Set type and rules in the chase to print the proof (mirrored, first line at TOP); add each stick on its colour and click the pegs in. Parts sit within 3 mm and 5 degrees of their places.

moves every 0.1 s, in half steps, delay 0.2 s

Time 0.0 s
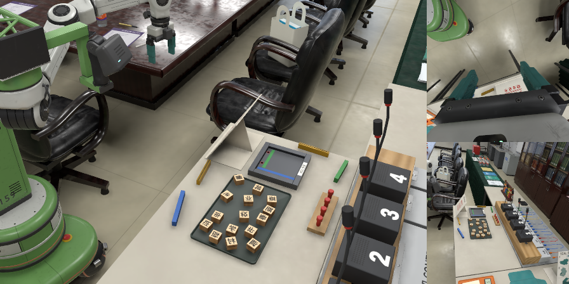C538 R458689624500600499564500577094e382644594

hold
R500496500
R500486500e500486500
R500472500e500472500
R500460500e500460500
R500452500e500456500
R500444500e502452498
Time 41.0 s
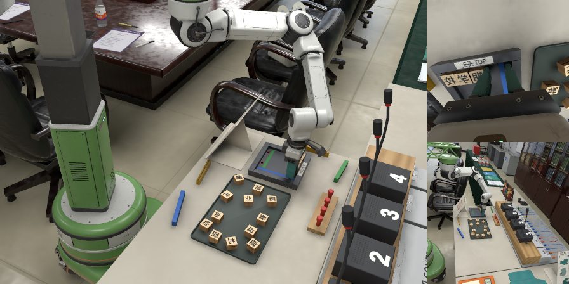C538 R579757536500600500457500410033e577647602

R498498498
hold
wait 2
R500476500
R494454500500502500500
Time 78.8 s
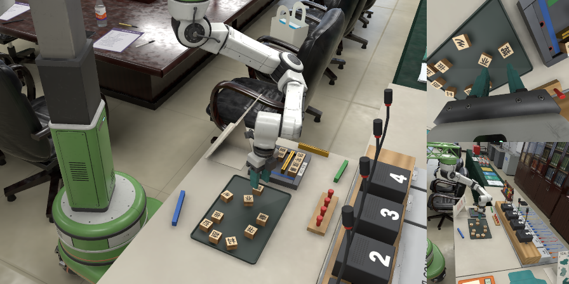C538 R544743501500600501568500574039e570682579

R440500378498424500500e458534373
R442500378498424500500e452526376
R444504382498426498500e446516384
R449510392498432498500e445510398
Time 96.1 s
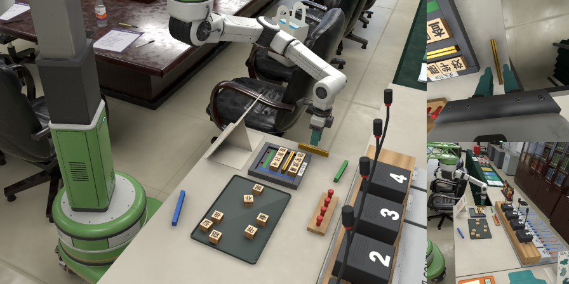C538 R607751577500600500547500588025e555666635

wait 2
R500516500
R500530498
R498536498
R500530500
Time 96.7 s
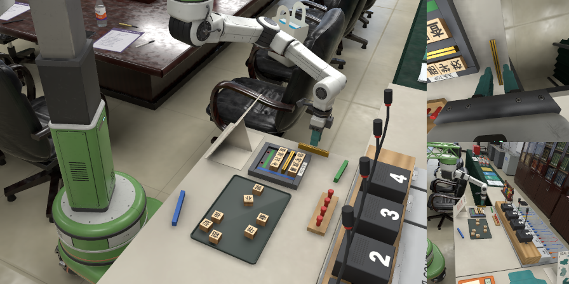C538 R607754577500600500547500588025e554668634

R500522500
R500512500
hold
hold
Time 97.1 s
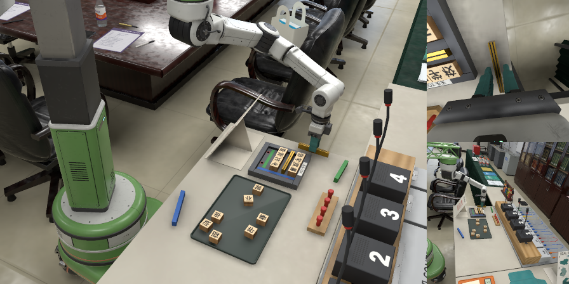C538 R606760576500600500547500588025e554671633

R500500500500500500482
hold
hold
hold
hold
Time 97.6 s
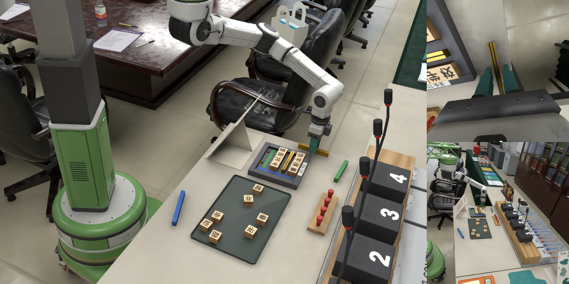C538 R607760577500600500547500588017e554671633

hold
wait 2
R500470500e503478508
R496442498500504500500e503462518
R475420490500528500500e500448526
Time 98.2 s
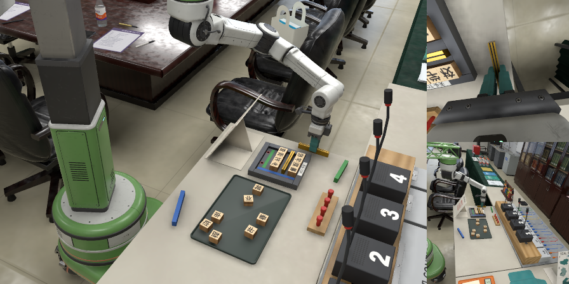C538 R606760577500600500547500588012e554670633

R445418478500556500500e494448530
R418442468500582500500e494454524
R398476461500602502500e497466516
R391496457500610502500e502478506
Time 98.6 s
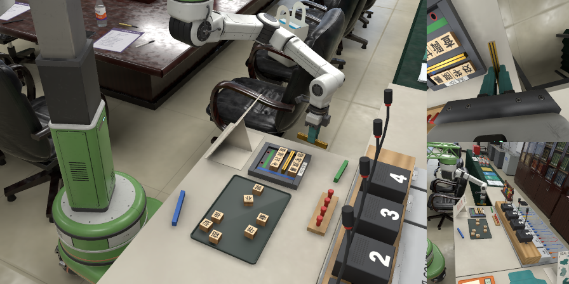C538 R599744573501600500569499572012e554660639

R391500457500610502500e510480495
R397502459500606502500e517480487
R406506464500598502500e521484481
R434518473500570502500e517500481
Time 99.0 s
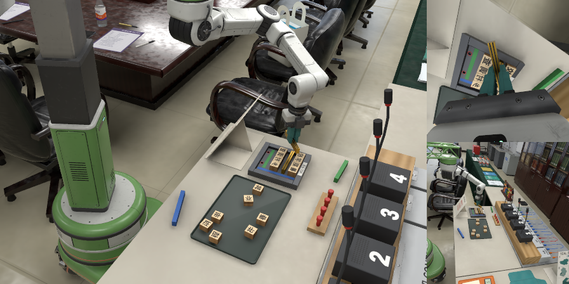C538 R577743564501600500600499501012e555655638

R463530485500538502500e511512485
R484526495500514500500
R496514498500504500500
R500506498
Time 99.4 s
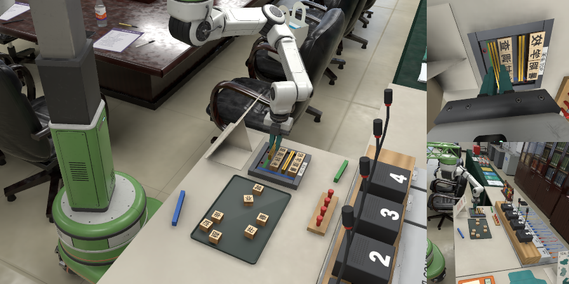C538 R564748559500600500591500458012e558656635

hold
hold
R500498500
hold
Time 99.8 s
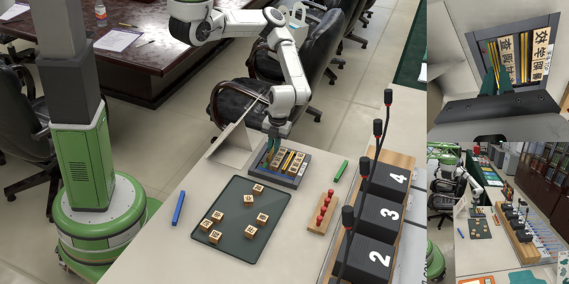C538 R564750559500600500590500457012e558657634

hold
R500510500
R500522500
R502522498
R506512496
R513502493
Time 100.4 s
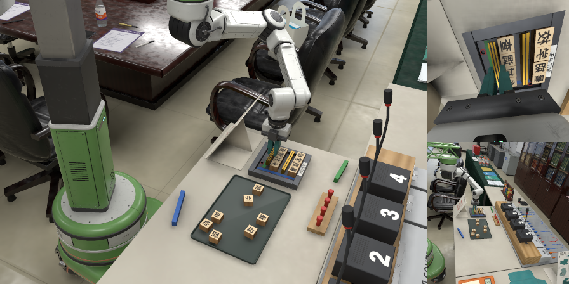C538 R565754559500600500590500457012e558660634

R521498489
R523498490
R521498489
R517498493
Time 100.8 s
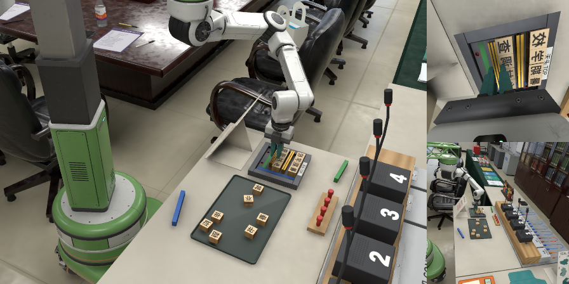C538 R569754557500600500590501457012e559660632

R512498495
R506498496
hold
R492498503
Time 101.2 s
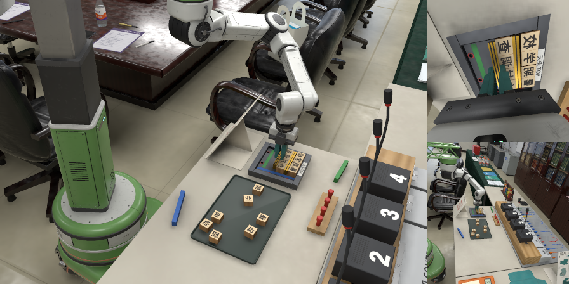C538 R571754556500600500590500457012e560660630

R485498507
R485496507
R490498505
R494500504
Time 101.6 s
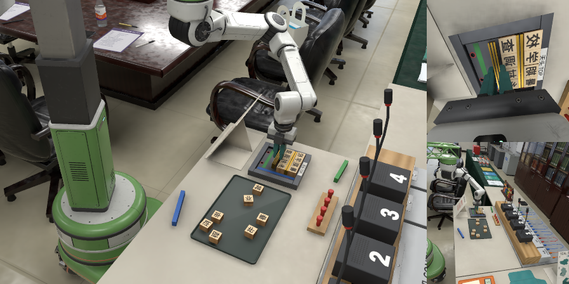C538 R569754557500600500590500457012e560660631

R498504502
R500508500
R500510500
R500508500
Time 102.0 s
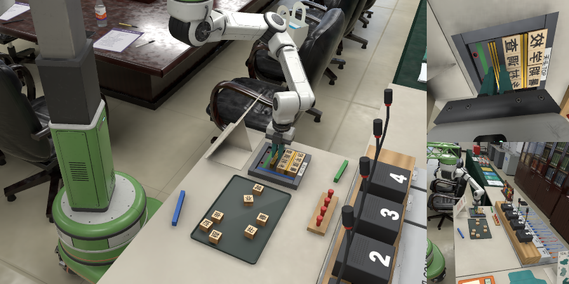C538 R568756557500600500590500457012e559661632

R500506502
R500504502
hold
R500500500
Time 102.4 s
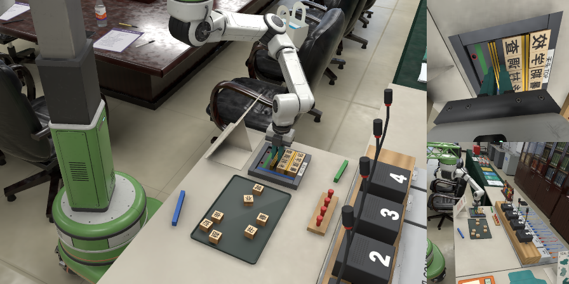C538 R568757558500600500590500457012e559662632

hold
hold
R500502500498500500510
R500502500498500500503
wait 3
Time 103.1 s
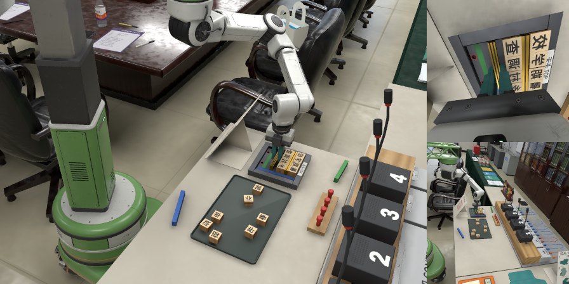C538 R568757558500600500590500457015e559662632

hold
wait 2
Re513482491
Re527458480
Re534448470
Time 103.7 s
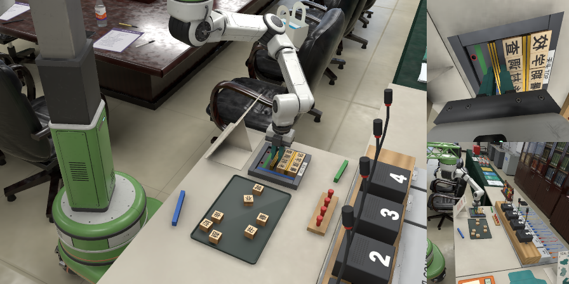C538 R568757558500600499590500457015e559661631

Re534444468
R500498502e533446462
Re522460475
hold
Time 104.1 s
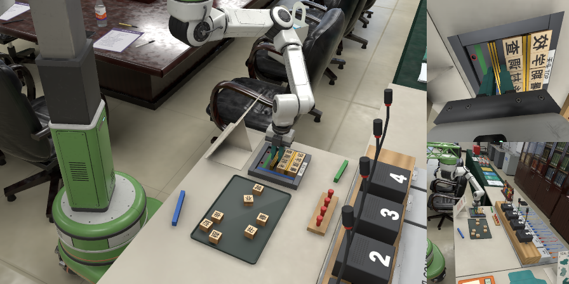C538 R568757558500600500590500457015e567650625

hold
R500476500
R498450494502500500500
R488434467
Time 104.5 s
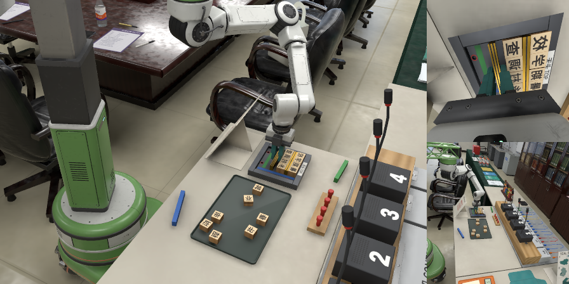C538 R568757558500600499590500457015e568647624

R476436434502502500524
R464456405500504500500e537496424
R460480387500504500500e543514395
R458496379500504500500e540528382
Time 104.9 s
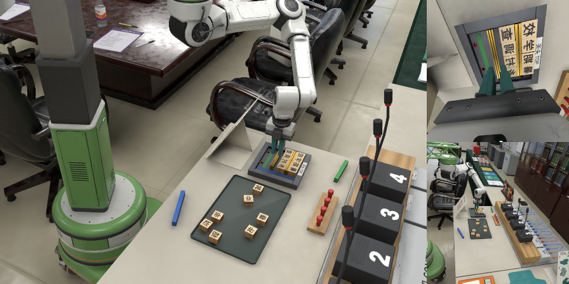C538 R565744548500600500590500456015e572641615

R458500379500506500500e530532376
R456500381500506500500e520534375
R456498381500504500500e512528377
R456500381500504500500e503526374
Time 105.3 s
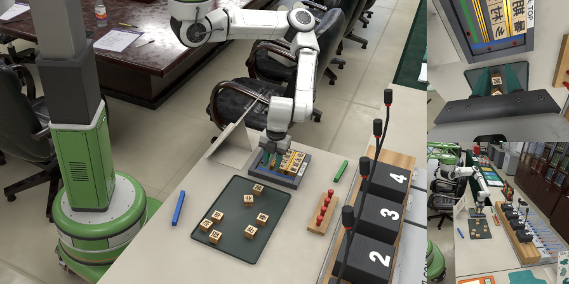C538 R556743523500600501588500453039e580648590

R458500379498504500500e494524379
R458500379498504500500e484522379
R458500381498506500500e476520380
R458506383e468520384
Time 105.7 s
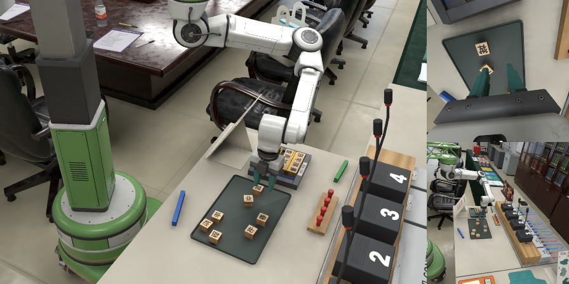C538 R547743497500600501587501451039e579653563

R461514391500504500500
R473524422
R485530457498502500500
R495526484
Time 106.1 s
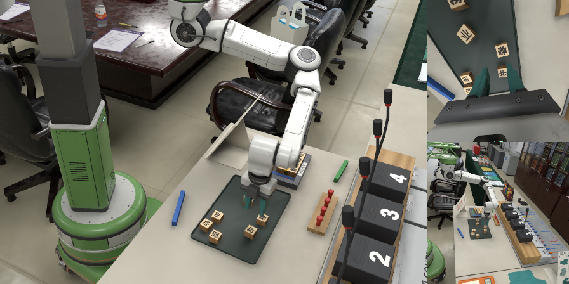C538 R539745474499600501585501448039e572658541

R498516496
R502508500
hold
hold
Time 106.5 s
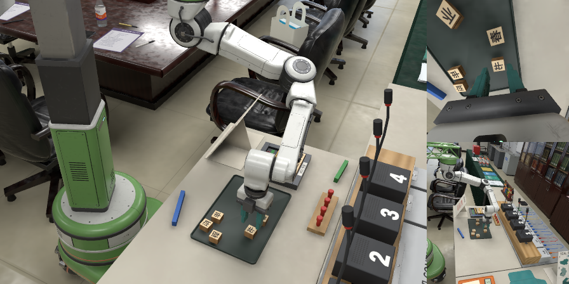C538 R538750470500600500585501447039e570661540

hold
hold
R500516500
R500530500
R500536500
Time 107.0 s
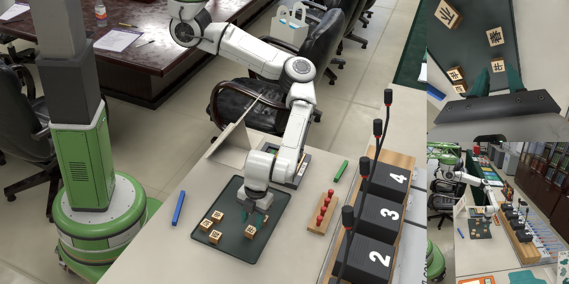C538 R538751470500600500585500447039e570662540

R500532498e493512491
R498524498e495506492
R500512500e496504496
Re500502502
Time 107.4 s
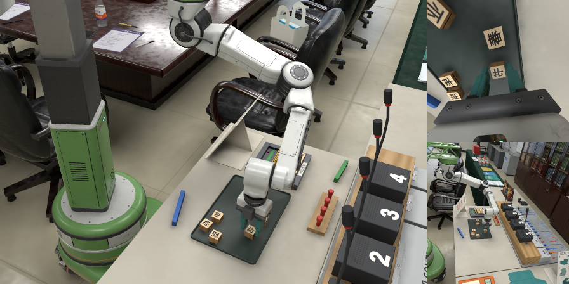C538 R538758470500600500585501447039e568665538

hold
R500500500
R500500500500500500484
hold
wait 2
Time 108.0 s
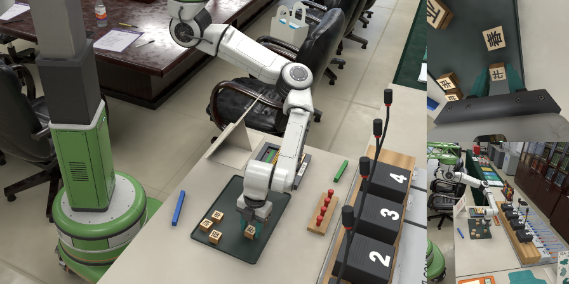C538 R538759470500600500585501447039e568665539

hold
hold
hold
hold
hold
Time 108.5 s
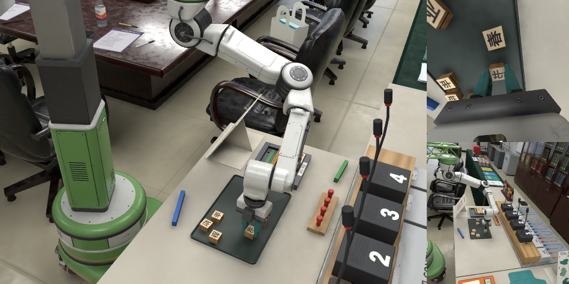C538 R538759470500600500585501447029e568665539

R500498500500500500490
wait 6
R500474500
R500448504500496498500
R506428524500476498500
R515426551500452500500
R525448582500426502500e536474585
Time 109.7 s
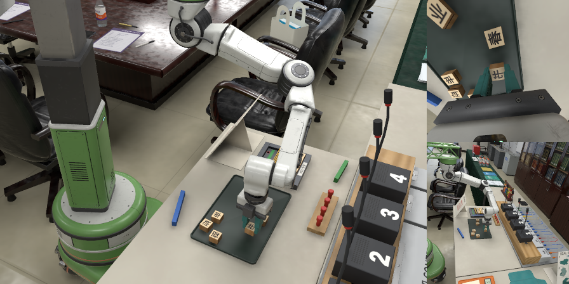C538 R538752471500600500586500450029e571660541

R527480602502408502500e531488598
R529498610502398500500e525502610
R528500612502396500500e516510619
R531500610500396500500e507512627
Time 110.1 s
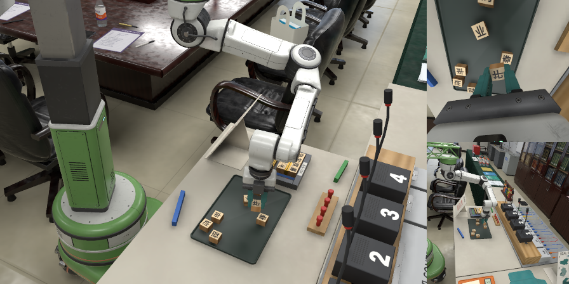C538 R543743489500600500600500504029e578657562

R531500610500396500500e497514630
R529500610502396500500e487516629
R529500610502398500500e477514633
R531500610500398500500e465510632
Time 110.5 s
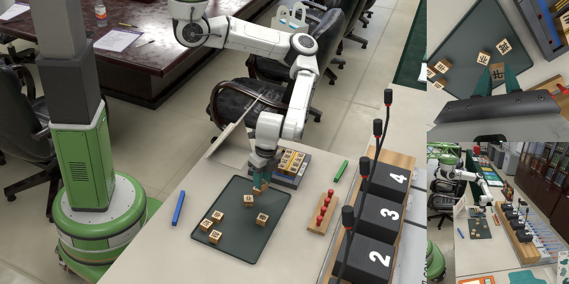C538 R550743512500600500569500572029e577660590

R529498610500396500500
R529498608500396500500
R529500608502398500500e432512622
R531500610502398500500e422508615
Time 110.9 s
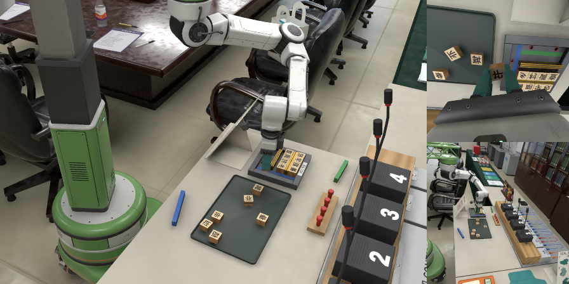C538 R556743536500600499500501600029e567663619

R531500608500398500500e414504608
R529502600500404500500
R524508588500416500500
R516518561502442500500
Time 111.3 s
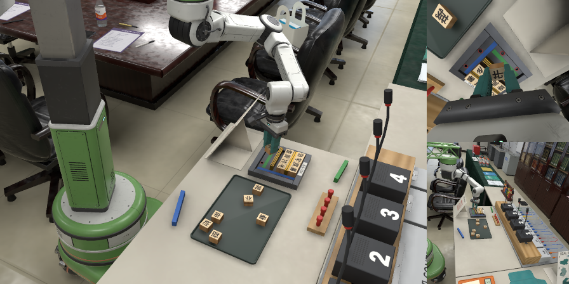C538 R562743559500600499432501573029e549665641

R510526535502468500500
R505524514
R502516504
R500508500500500500500
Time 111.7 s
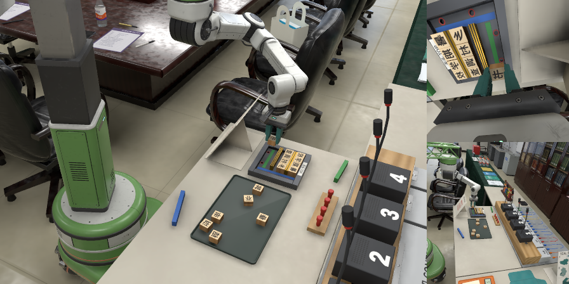C538 R565747571500600500410500543029e540668647

R500504500
R500502500
hold
hold
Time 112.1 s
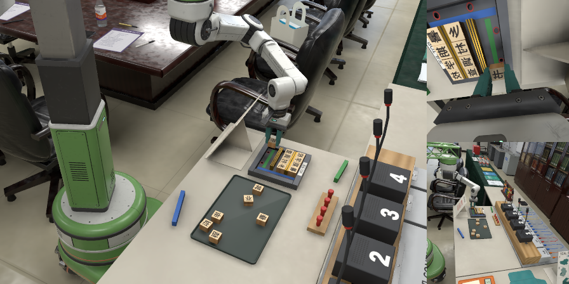C538 R565749571500600500410500543029e540669647

R500500500
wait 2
R498512498
R498522498e500508496
R498528498e500512494
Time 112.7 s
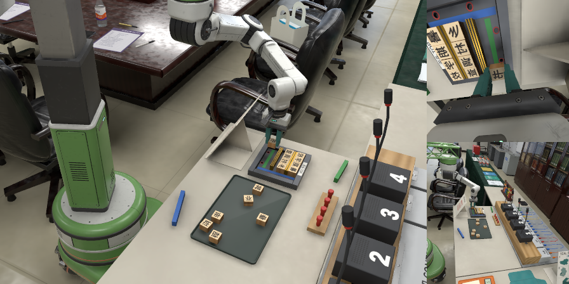C538 R565750571500600500410500543029e540670647

R500526500e498512496
R500522502e498510498
R502512502
R502506502
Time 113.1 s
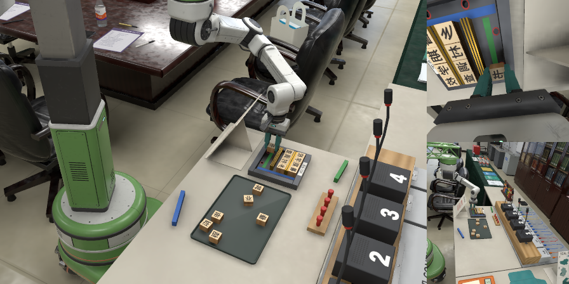C538 R565756571500600500410500543029e540672646

R500504502
hold
R500500500
hold
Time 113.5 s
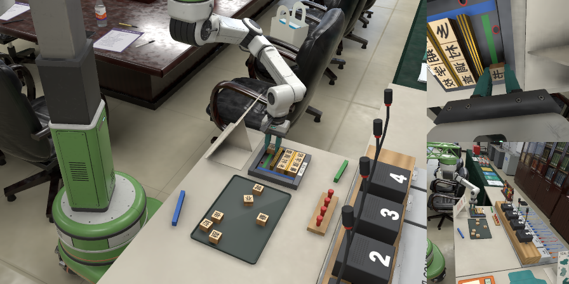C538 R565757571500600500410500543029e539673646

hold
R500498500500500500510
R500498500500500500504
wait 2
R500500500
hold
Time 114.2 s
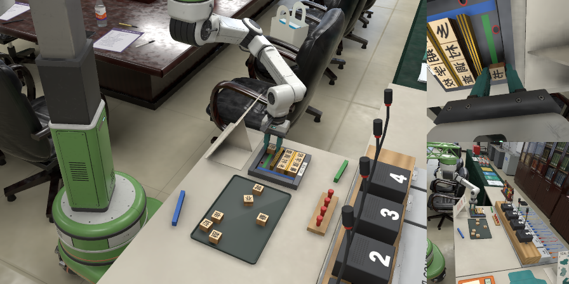C538 R566757571500600500410500543038e539673646

hold
hold
R500472500
R496446494500502500500
R476434464500518498500e529470490
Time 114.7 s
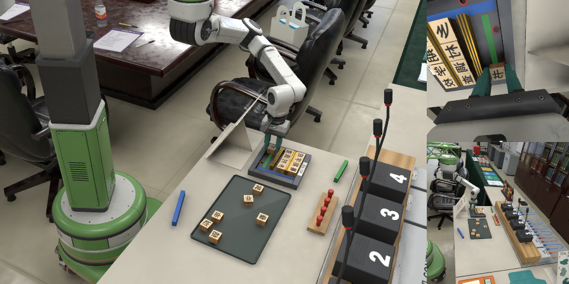C538 R566755571500600500410500543033e539672646

R453440431500536500504e555478464
R436462403500550500500e575496433
R429486393500556500500e580518407
R425498387500558500500e582526387
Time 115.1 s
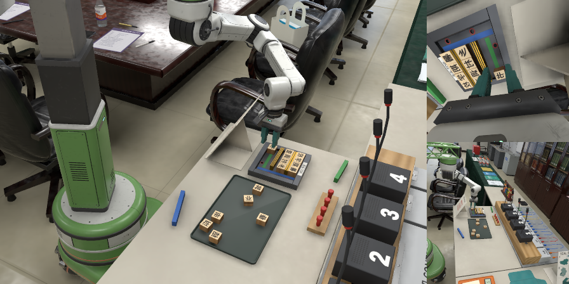C538 R557743558500600500422500562037e550668639

R425498387500560500500e575528371
R425500387500560500500e566528358
R425500389500558500500e552526349
R425500389500558500500e541522342
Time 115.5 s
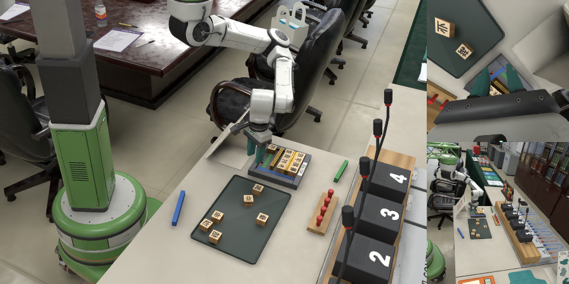C538 R542743534500600500455500590037e566673613

R425500387500560502500e525518339
R423500387500560502500e511512338
R423498387498558500500e497506339
R425500387498558500500e485500343
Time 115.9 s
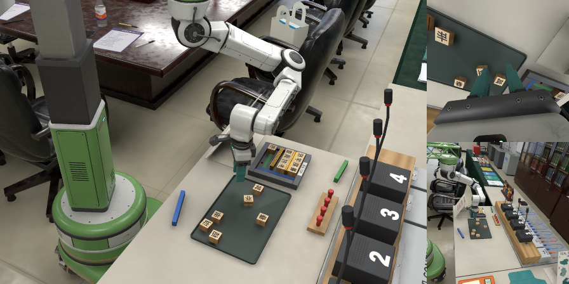C538 R526743510500600501498499600037e572677578

R425500387498558500500e472496350
R427504389498558500500e459494361
R433512397498554500500e454494381
R453524429500538500500
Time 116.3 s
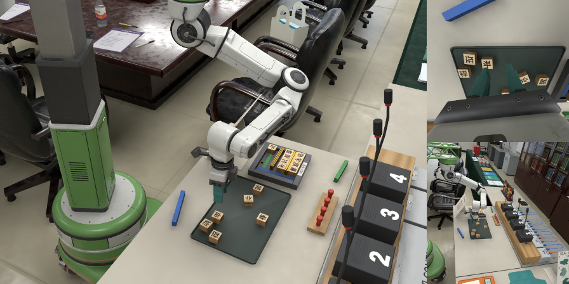C538 R510743486500600500539500592037e567677546

R475532460500520500500
R491528485
R498516496498502502500
R502508500
